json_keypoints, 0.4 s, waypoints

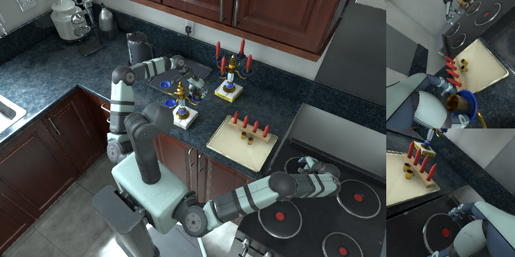R 581 -365 150, -12 23 -97, 90 44 0, 74, tips 12 -4 104, 20 83 105, 5 83 105, -8 34 55. L 555 232 242, -1 0 -100, -49 87 0, 38, tips 13 -14 104, 20 -65 105, 5 -65 105, -8 -34 55. Base. Camera -175 -429 1212, 45 43 -78, 68 -74 -1
{"right": {"points": [594.7, -392.1, 266.1, 538.4, -385.1, 150.3, 623.2, -344.0, 149.9], "thumb": [12.5, -3.9, 104.4], "index": [20.1, 83.0, 105.3], "middle": [5.2, 82.8, 105.4], "ring": [-8.2, 33.9, 55.3]}, "left": {"points": [555.5, 232.2, 362.1, 540.7, 257.7, 242.2, 568.9, 207.2, 242.0], "thumb": [12.8, -14.4, 104.4], "index": [19.8, -64.8, 105.4], "middle": [4.9, -64.8, 105.0], "ring": [-8.3, -33.5, 55.1]}, "base": [0.0, 0.0, 0.000]}

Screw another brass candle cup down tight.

{"right": {"points": [593.9, -392.1, 266.4, 537.6, -385.0, 150.6, 622.6, -343.9, 150.3], "thumb": [12.4, -4.6, 104.6], "index": [20.1, 82.4, 105.3], "middle": [5.2, 83.0, 105.4], "ring": [-8.2, 34.0, 54.9]}, "left": {"points": [553.9, 231.6, 362.7, 529.0, 248.5, 243.0, 576.6, 216.2, 242.4], "thumb": [12.7, -14.6, 104.4], "index": [19.8, -65.1, 105.4], "middle": [4.2, -65.3, 105.0], "ring": [-8.3, -33.6, 55.5]}, "base": [0.0, -0.3, 0.000]}
